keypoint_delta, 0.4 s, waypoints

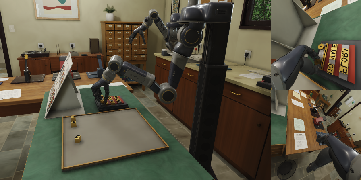R 20 135 1558, 0 100 0, -96 0 29, 96, tips 15 -12 123, 21 106 124, 4 106 125, -13 107 122, -28 104 102. L -174 397 998, 6 100 -3, 88 -7 -47, 19, tips 15 -29 124, 24 -63 125, 7 -62 125, -10 -40 57, -21 -41 52. Base. Camera 446, 1 32 95, 100 -2 0

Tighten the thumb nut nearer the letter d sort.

R500500499500500502500499500t500500500 L503500503470501490517499496t502475491i498514495m499511495r500498499l500500500 B500499500
